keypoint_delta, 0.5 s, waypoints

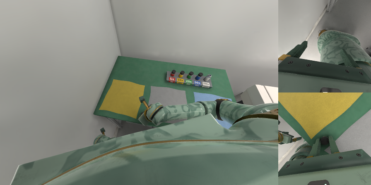R 24 564 152, -25 94 24, 69 -1 73, 28. L -204 792 -2, -1 100 0, 97 1 24, 110. Base. Camera 1351, 0 88 48, 100 0 0

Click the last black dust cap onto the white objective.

R500491503520500520482500479 L499500500502499500502501500 B500500500
